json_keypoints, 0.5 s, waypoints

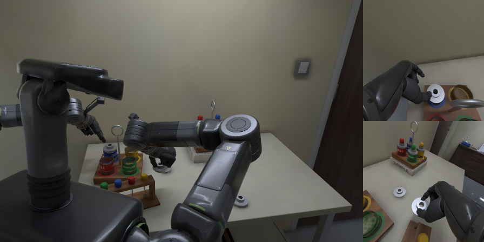R 513 -4 122, 26 24 -94, 69 -72 0, 13, tips 15 27 124, 16 66 125, 7 45 62, -10 42 56, -22 41 51. L 586 293 139, 31 -33 -89, -72 -69 0, 29, tips 15 -16 124, 15 -77 126, 6 -43 74, -10 -41 64, -22 -39 58. Base. Camera -221 -315 649, 87 28 -41, 32 -95 3
{"right": {"points": [481.7, -32.4, 234.0, 501.3, 8.4, 121.6, 524.0, -15.6, 121.8], "thumb": [15.3, 27.4, 124.0], "index": [16.3, 65.7, 125.2], "middle": [6.5, 45.1, 62.2], "ring": [-10.4, 42.3, 55.9], "little": [-21.9, 41.2, 51.1]}, "left": {"points": [548.1, 332.0, 246.0, 568.1, 275.9, 138.9, 603.3, 309.8, 138.9], "thumb": [15.0, -16.5, 124.4], "index": [14.9, -77.3, 125.6], "middle": [6.3, -43.2, 73.6], "ring": [-10.2, -41.2, 64.4], "little": [-21.7, -39.5, 58.4]}, "base": [0.0, 0.0, 0.000]}

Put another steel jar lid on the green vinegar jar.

{"right": {"points": [522.7, 82.9, 244.7, 528.5, 117.7, 129.6, 546.5, 109.0, 129.6], "thumb": [17.3, 45.5, 118.4], "index": [18.4, 47.7, 119.5], "middle": [6.5, 45.2, 62.1], "ring": [-9.7, 41.8, 56.1], "little": [-21.9, 42.2, 51.1]}, "left": {"points": [547.8, 385.1, 254.5, 569.2, 333.0, 145.7, 602.2, 369.7, 145.8], "thumb": [15.0, -17.1, 124.4], "index": [14.9, -76.8, 125.5], "middle": [6.3, -43.2, 74.6], "ring": [-10.2, -39.9, 65.6], "little": [-21.4, -39.5, 58.5]}, "base": [0.1, -0.1, 0.000]}
